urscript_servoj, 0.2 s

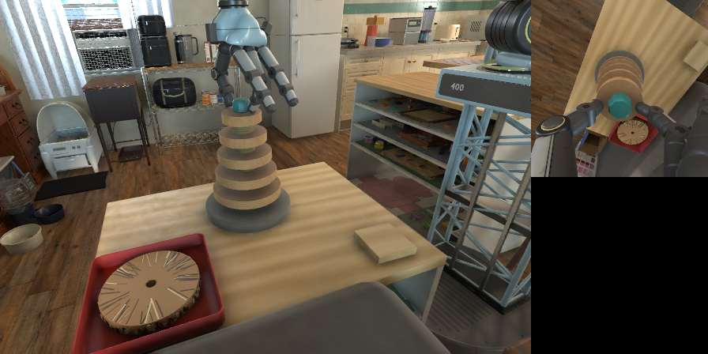R joints 30 36 26 93 -19 55 -108, 753 -143 280, 0 0 -100, -35 94 0, 54, tips 0 -39 175, 30 125 157, 0 37 178, -30 125 157. Torso joints 546. Base. Camera 962 481 431, -34 -82 -46, -91 40 -3
servoj([0.5255, 0.6312, 0.4602, 1.6230, -0.3256, 0.9667, -1.8793])
rq_move(165)
set_thumb([0.000, -0.039, 0.175])
set_index([0.030, 0.125, 0.157])
set_middle([0.000, 0.037, 0.178])
set_ring([-0.030, 0.125, 0.157])
set_torso([0.546])
set_base([0.000, 0.000, 0.0000])

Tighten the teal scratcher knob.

servoj([0.5256, 0.6310, 0.4599, 1.6231, -0.3250, 0.9666, -1.8779])
rq_move(188)
set_thumb([0.000, -0.032, 0.175])
set_index([0.030, 0.124, 0.157])
set_middle([0.000, 0.029, 0.178])
set_ring([-0.030, 0.124, 0.157])
set_base([0.000, 0.000, 0.0003])
